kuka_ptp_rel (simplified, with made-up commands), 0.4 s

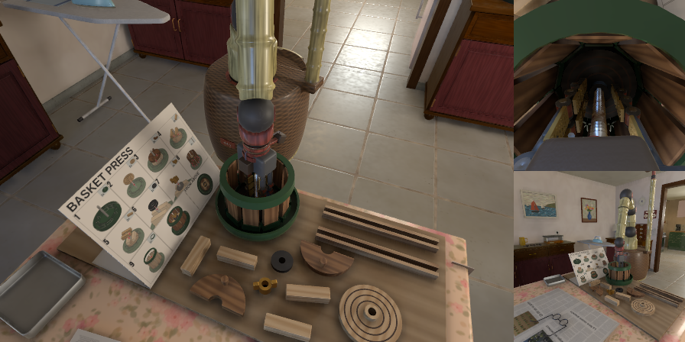R joints -33 10 43 108 1 19 45, 376 228 856, -2 0 -100, -24 -97 1, 41. Torso joints 264. Base. Camera 852 516 1519, -60 -36 -71, -52 86 0

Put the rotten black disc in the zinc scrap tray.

PTP_REL {A1 -0.06, A2 0.10, A3 -0.08, A4 -0.11, A5 -0.09, A6 0.21, A7 0.15}
GRIP(20.3)
